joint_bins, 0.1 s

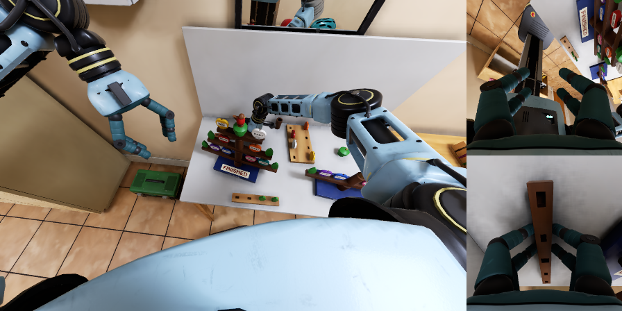R joints 75 32 -110 60 -80 52 45, 562 -211 19, 6 17 -98, -94 33 0, 19, tips 19 -19 129, 19 16 129, -19 18 129, -19 -17 129. L joints 92 42 -70 109 -56 105 15, 343 98 390, -37 -20 -91, 48 -88 0, 43, tips 19 29 131, 19 -30 131, -19 -30 131, -19 29 131. Torso joints 778. Base. Head -14 60. Camera 119 -16 661, 48 -12 -87, -24 -97 0

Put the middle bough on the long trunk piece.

129 128 128 129 128 128 129 5 128 128 128 128 128 128 128 128 128 128 128 128 128 128 128 128 128 128 128 98 128 128 128 128 128 128 128 128 128 128 128 128 128 128 128 128 128 128
